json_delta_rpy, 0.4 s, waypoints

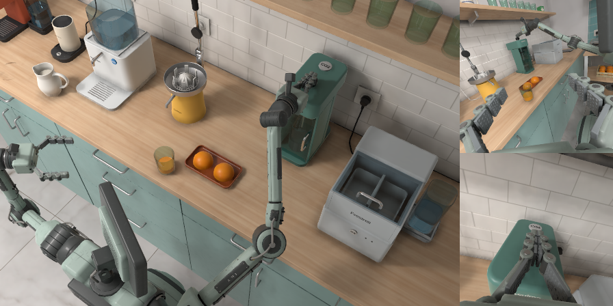R 861 -184 381, 99 2 -17, 2 -100 0, 0. L 274 316 244, 62 -78 -7, -78 -62 -2, 116. Camera -139 -551 1416, 48 33 -81, 56 -83 0

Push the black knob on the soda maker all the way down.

{"right": {"position": {"x": -49.3, "y": -0.6, "z": 40.7}, "rotation": {"roll": -0.4, "pitch": 1.0, "yaw": 0.3}, "grip": 0.34}, "left": {"position": {"x": 0.4, "y": 0.0, "z": -0.1}}}
